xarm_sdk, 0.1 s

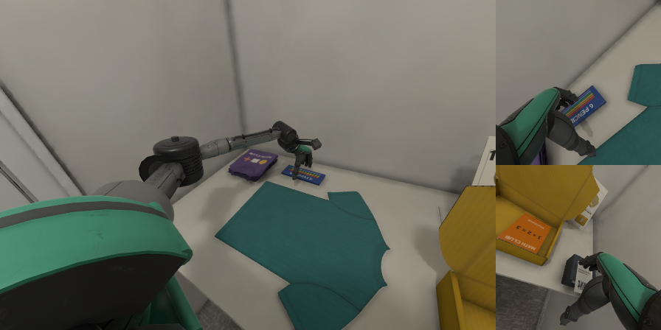R 314 -444 167, 1 -1 -100, 100 0 1, 96, tips 15 -12 123, 21 106 124, 4 106 125, -13 107 122, -28 104 102. L 661 414 71, -2 0 -100, -100 -9 2, 95, tips 15 8 124, 21 -102 125, 4 -102 125, -13 -103 122, -27 -98 105. Base. Head 49 26. Camera 128 69 495, 52 68 -52, 74 -66 -11
right.set_servo_cartesian([314.3, -444.4, 166.7, 179.6, 0.6, 90.2])
right.set_gripper_position(850)
right.move_thumb(14.9, -12.0, 123.1)
right.move_index(21.1, 105.6, 124.2)
right.move_middle(4.0, 106.3, 125.3)
right.move_ring(-12.5, 106.7, 121.6)
right.move_little(-28.1, 104.4, 102.2)
left.set_servo_cartesian([661.3, 414.3, 70.5, 178.9, -0.1, -85.1])
left.set_gripper_position(843)
left.move_thumb(15.0, 8.1, 124.0)
left.move_index(20.8, -102.0, 125.1)
left.move_middle(4.2, -102.2, 125.4)
left.move_ring(-12.8, -102.8, 121.8)
left.move_little(-27.2, -98.1, 105.5)
base.move(0.0, 0.0, 0.0)
head.move(48.7, 25.9)

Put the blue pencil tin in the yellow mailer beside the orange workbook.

right.set_servo_cartesian([314.3, -444.5, 166.7, 179.6, 0.5, 90.2])
left.set_servo_cartesian([693.7, 432.6, 56.1, 179.2, 0.2, -82.1])
left.set_gripper_position(834)
left.move_thumb(14.9, 8.3, 123.9)
left.move_index(20.8, -101.0, 125.1)
left.move_middle(4.1, -102.5, 125.4)
left.move_ring(-12.8, -102.7, 121.8)
left.move_little(-28.0, -101.1, 103.5)
base.move(0.0, 0.1, 0.0)
